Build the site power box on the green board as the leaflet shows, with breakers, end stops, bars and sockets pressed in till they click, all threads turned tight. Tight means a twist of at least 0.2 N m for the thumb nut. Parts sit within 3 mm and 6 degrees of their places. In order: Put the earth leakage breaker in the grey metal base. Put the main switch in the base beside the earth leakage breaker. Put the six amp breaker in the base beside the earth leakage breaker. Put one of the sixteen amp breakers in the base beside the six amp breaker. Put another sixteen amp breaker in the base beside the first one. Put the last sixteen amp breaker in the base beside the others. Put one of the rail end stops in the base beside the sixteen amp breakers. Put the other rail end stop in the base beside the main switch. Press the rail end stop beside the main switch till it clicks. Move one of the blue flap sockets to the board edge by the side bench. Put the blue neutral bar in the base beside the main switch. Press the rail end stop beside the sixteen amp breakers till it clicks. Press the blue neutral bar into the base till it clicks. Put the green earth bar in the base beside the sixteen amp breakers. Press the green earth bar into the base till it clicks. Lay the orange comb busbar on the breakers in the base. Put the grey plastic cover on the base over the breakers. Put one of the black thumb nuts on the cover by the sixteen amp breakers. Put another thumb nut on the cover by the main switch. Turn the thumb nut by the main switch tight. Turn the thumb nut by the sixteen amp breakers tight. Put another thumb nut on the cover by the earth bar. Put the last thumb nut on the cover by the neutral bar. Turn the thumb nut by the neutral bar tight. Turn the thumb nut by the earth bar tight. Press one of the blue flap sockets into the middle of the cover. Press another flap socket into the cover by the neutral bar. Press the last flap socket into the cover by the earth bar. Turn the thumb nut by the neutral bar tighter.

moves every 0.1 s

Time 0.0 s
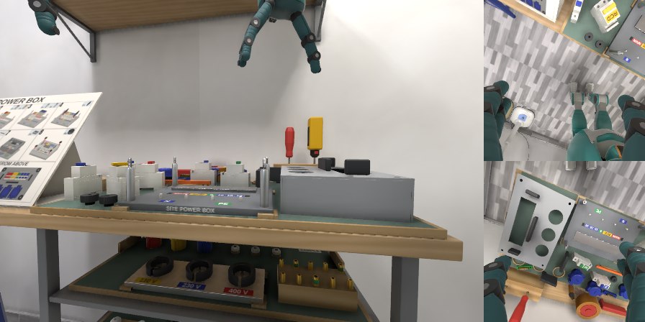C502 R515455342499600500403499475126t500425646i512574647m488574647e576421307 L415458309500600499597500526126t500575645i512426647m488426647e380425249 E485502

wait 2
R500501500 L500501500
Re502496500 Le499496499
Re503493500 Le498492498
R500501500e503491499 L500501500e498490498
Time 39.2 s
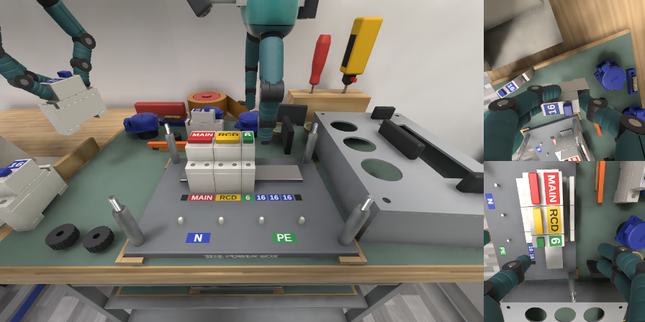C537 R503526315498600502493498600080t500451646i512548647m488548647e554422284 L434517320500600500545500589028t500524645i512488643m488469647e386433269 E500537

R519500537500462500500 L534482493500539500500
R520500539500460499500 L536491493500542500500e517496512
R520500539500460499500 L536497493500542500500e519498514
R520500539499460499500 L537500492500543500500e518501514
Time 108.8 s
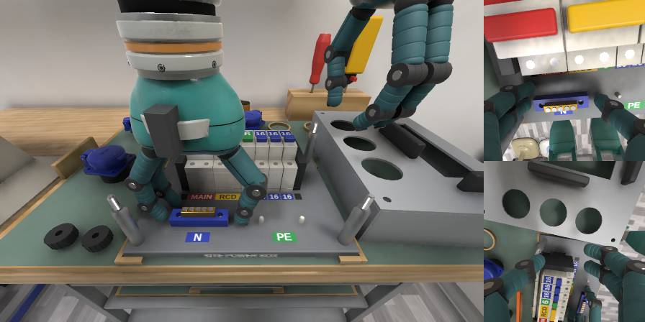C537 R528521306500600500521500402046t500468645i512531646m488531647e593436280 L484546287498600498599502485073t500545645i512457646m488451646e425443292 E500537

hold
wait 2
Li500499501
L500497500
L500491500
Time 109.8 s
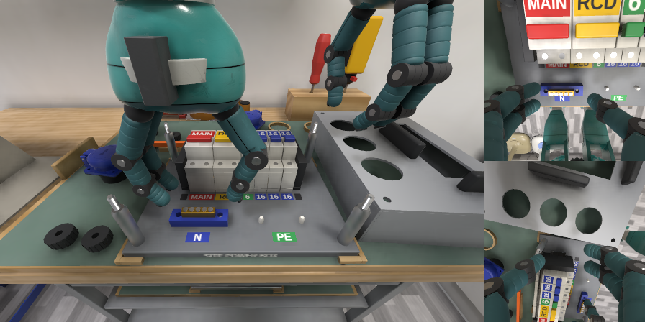C537 R528521306500600500521500402046t500468645i512531646m488531647e593436280 L484537287498600498600502499053t500535645i512465647m488464647e423437290 E500537

L499494499500464500500t500488500i500512500m500512500e500490496
L499498499500460500500t500488500i500513500m500512500e501493497
L499500499500458500500t500498500i500502500m500502500
L500499500501457500500t500494499i500505499m500505499
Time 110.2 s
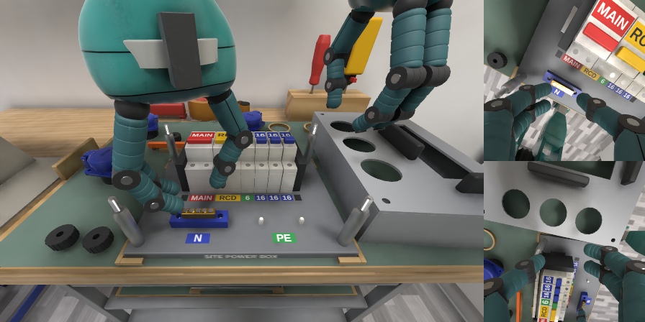C537 R528521306500600500521500402046t500468645i512531646m488531647e593436280 L484535287499600498584501555029t500523646i512477647m488476647e423434288 E500537

L499501499500457500500t500499500i500501500m500502500
L499501498500457500500t500494499i500506499m500506499e504493498
L499502499501459500500t500498500i500503500m500503500
L499505499501462501500t500497499i500503499m500502499
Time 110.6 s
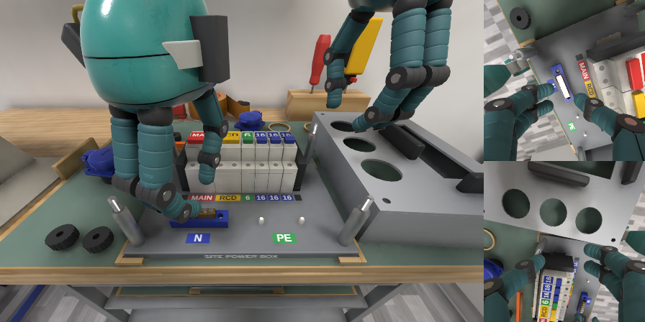C537 R528521306500600500521500402046t500468645i512531646m488531647e593436280 L483536286500600499534501594022t500520645i512481646m488480646e424432287 E500537

L499509499500469501500t500493498i500506499m500506499
L500512500500479500500t500499500i500501500m500501500
L500511500500489500500t500495499i500504499m500504499
L500505500500496500500t500504502i500498501m500499501
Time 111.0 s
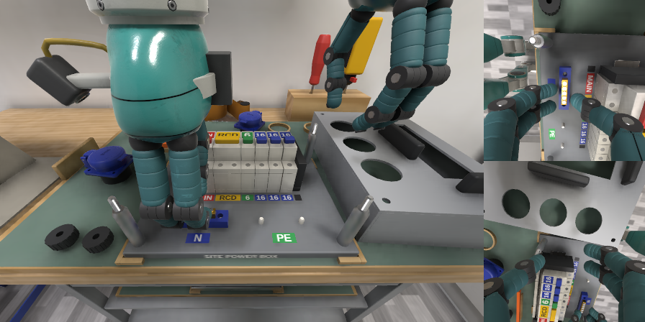C537 R528521306500600500521500402046t500468645i512531646m488531647e593436280 L483540286499600499500501600016t500516644i512484646m488483646e426434289 E500537

hold
Lm500498501
hold
L500502500
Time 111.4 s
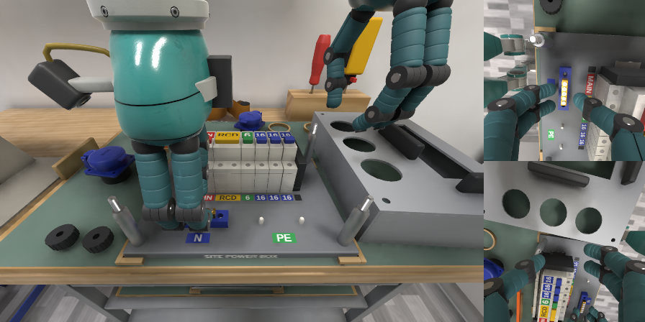C537 R528521306500600500521500402046t500468645i512531646m488531647e593436280 L483540286499600500500500600020t500519646i512482647m488482647e426434289 E500537

L499506499
L499509499500501500500t500498500i500501500m500501500
L500509500t500494498i500504499m500504499
L500507500t500498500i500501500m500501500e505502501
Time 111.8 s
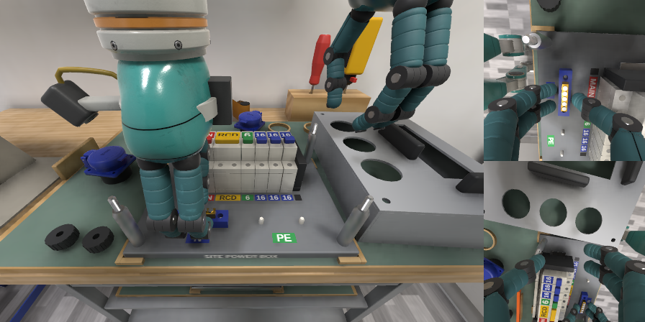C537 R528521306500600500521500402046t500468645i512531646m488531647e593436280 L483544286500600500501500600016t500516645i512484646m488483646e427436290 E500537

L500503500t500494498i500505499m500504499
Lt500499500i500502500m500502500
Lt500497499i500503499m500503499
Lt500499501i500502501m500502501
L500501500t500497501i500504501m500503501
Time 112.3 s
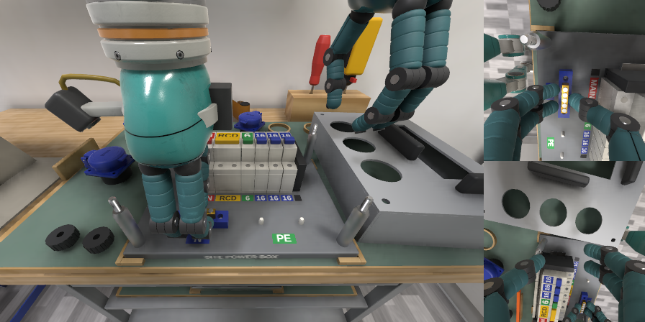C537 R528521306500600500521500402046t500468645i512531646m488531647e593436280 L483545286499600500501500600010t500513644i512487646m488486646e428436290 E500537

Lm500503501
Li500505500m500505500
Lt500501500i500500499m500506500
Lt500497499i500503499m500502499
Lt500493497i500505498m500504498
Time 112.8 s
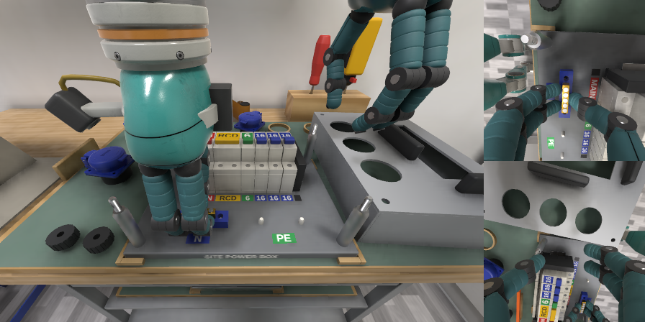C537 R528521306500600500521500402046t500468645i512531646m488531647e593436280 L483545286499600500500500600007t500513646i512489647m488489647e428436290 E500537

Lm500503498
hold
Li500506498m500504498
Lt500493497
Lt500492497i500507498m500505498
hold
Lt500490496i500508497m500506498
hold
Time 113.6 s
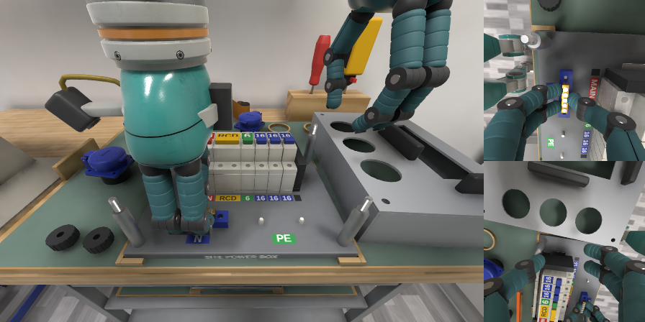C537 R528521306500600500521500402046t500468645i512531646m488531647e593436280 L483545286499600499500501600004t500512645i512491646m488490646e428436290 E500537

Lt500489495i500508497m500507497
L500502500500499499500
L500504500t500487494i500509496m500508496
L500508500500500499500
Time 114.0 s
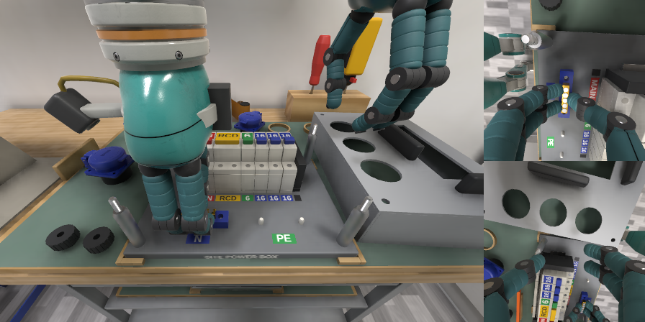C537 R528521306500600500521500402046t500468645i512531646m488531647e593436280 L483545286500600499499501600003t500511645i512491646m488491646e428436290 E500537

L500511500
L500513500
L500514500
L499514500
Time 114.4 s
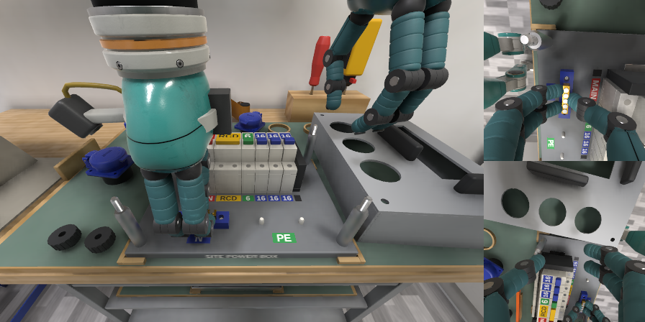C537 R528522306500600500521500402046t500468645i512531646m488531647e593436281 L483546286501600499500501600003t500511645i512491645m488491644e428437290 E500537

L499511500
L499506500
L500502500
L500497500
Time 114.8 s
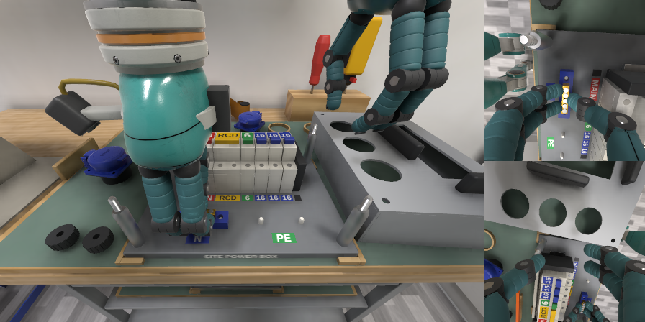C537 R528522306500600500521500402046t500468645i512531646m488531647e593436280 L483545286501600499500501600003t500511645i512491645m488491645e427437290 E500537

L500496500
hold
hold
L500497499
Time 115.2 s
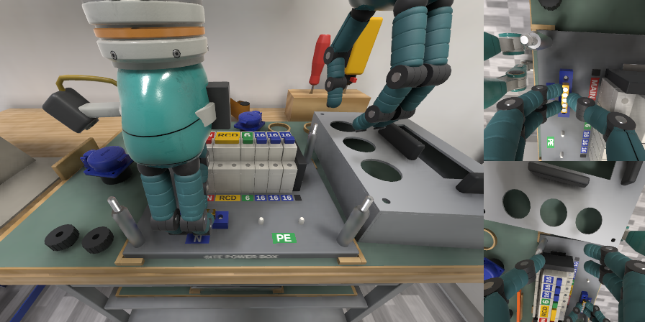C537 R528521306500600500521500402046t500468645i512531646m488531647e593436280 L483545286501600499500501600003t500511645i512491646m488491645e427436290 E500537

hold
R502501503500503500500t500502500i500499500m500498500 L500499500t500494497i500505498m500504498
R505501509500507500500t500506499i500495499m500495499 L500501500t500499500i500499500m500499500
R510503520500513500500t500502500i500498500m500498500 L500501500t500501500i500498500m500498500
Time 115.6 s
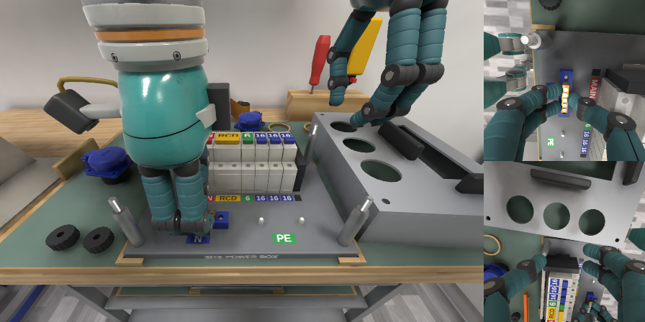C537 R530521309500600501513501401041t500471645i512529646m488529646e593436280 L483545286501600500500500600005t500512646i512490646m488490646e427437290 E500537

R517504534499521500500t500500501 Lt500503500i500497500m500497500
R523504545499529500500t500498501i500501501 L500499500i500497500
R526504552500533500500e496508506 L500493500i500498500
R527505554501535499500e491509509 L499483500t500501500i500498500
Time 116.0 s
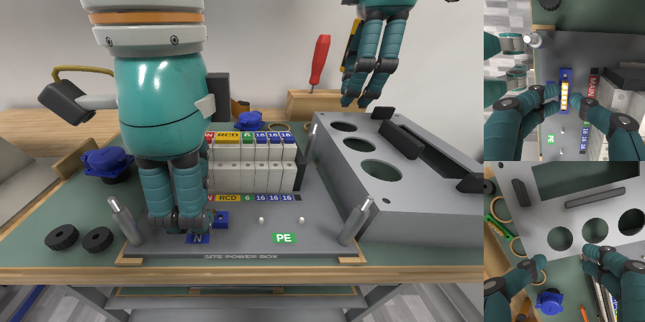C537 R540523329499600499468499405042t500470646i512530647m488529647e593440282 L483542286501600499500501600010t500515645i512487646m488487645e426435289 E500537

R528504555501536499500e488512511 L496473500t500501500i500498500m500498501
R527503552501534500500e485514512 L489465504
R524504548501531500500e481516513 L478463508t500501500
R519503538501524499500 L468468511
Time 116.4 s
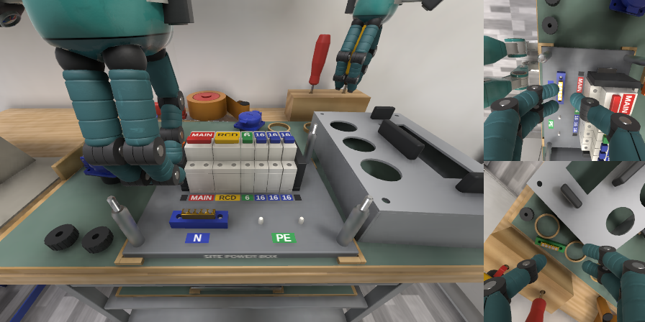C537 R551524351499600499427499432042t500470646i512529647m488529647e586446287 L476527288501600500500500600013t500516645i512486646m488486646e417427283 E500537

R512503525501516499500 L461478513m500499500
R506501514501509500500 L465488512
L476496509e479497488
R501500501 L487500505e491498494
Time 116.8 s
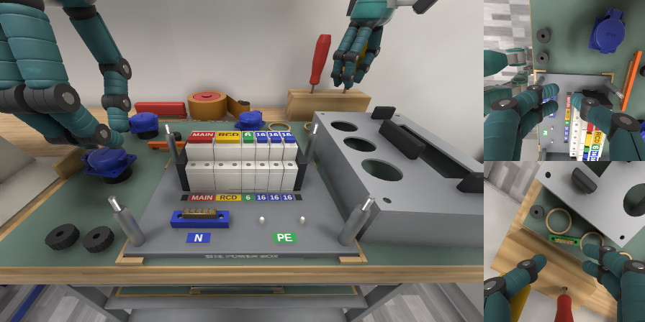C537 R554524357499600500419499441042t500470646i512529647m488529647e582450290 L464522292501600499500501600013t500516646i512486646m488485646e402425276 E500537

L495500502
hold
hold
hold
R500504500
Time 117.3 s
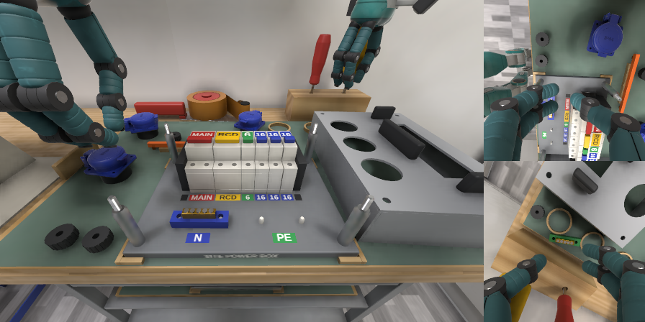C537 R554524357499600500420500440042t500470646i512529647m488529647e582450290 L462522293501600499500501600013t500516646i512486646m488485646e401425275 E500537

R499510500
R499518500
R500523500
R500525499
